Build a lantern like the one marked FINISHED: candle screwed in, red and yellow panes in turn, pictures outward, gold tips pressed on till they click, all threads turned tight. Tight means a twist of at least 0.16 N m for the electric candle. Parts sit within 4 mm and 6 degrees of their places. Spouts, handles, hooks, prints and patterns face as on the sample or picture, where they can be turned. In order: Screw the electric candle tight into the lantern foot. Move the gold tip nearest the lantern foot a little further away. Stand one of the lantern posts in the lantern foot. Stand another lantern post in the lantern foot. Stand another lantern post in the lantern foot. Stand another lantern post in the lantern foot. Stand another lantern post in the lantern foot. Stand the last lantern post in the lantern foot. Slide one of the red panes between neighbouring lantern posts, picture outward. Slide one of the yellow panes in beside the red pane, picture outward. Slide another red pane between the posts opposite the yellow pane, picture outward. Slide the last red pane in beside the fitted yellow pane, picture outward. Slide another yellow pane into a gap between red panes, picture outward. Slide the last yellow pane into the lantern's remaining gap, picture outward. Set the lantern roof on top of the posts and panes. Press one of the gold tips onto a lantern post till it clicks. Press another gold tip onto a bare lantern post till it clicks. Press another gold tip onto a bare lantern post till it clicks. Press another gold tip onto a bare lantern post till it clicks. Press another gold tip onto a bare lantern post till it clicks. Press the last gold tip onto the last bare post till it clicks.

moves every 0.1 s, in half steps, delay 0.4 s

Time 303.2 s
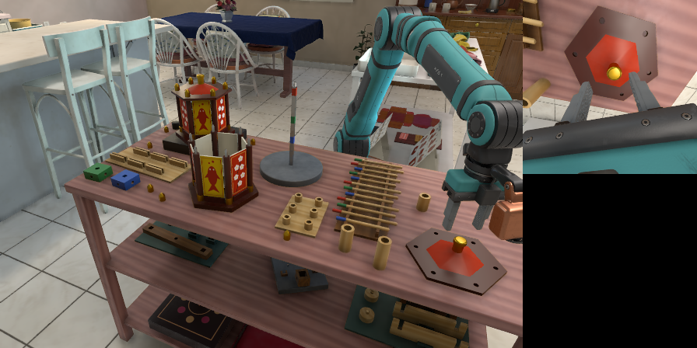C531 R608622399499600500600501504055

hold
hold
hold
R495496503
hold
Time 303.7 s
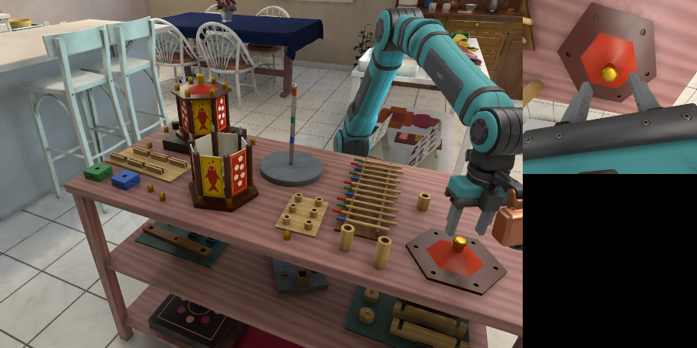C531 R609623399500600500600500504055

hold
hold
R499496504
hold
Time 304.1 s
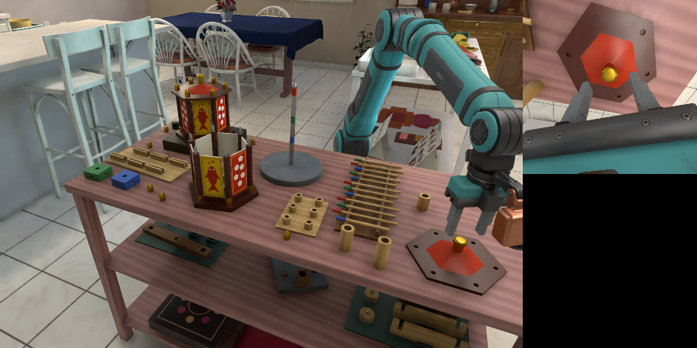C531 R609623399500600500600500504055

hold
R501510504
R505524505
R505540505
R503546505
R499542504
R497534503
